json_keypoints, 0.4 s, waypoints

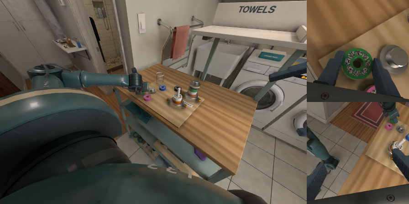R 380 -44 306, -26 74 -62, 77 55 34, 110. L 441 483 42, 50 46 -73, 68 -73 0, 48. Base. Camera 91 56 437, 55 49 -68, 67 -74 0
{"right": {"points": [411.3, -132.6, 380.0, 330.7, -79.2, 283.7, 430.2, -8.0, 327.6]}, "left": {"points": [381.2, 427.7, 129.5, 464.7, 458.5, 42.1, 418.3, 508.2, 41.8]}, "base": [0.0, 0.0, 0.000]}

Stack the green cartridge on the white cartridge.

{"right": {"points": [411.2, -132.7, 380.0, 330.7, -79.3, 283.7, 430.2, -8.1, 327.6]}, "left": {"points": [397.5, 347.7, 209.7, 484.8, 340.4, 122.0, 467.5, 400.2, 121.9]}}
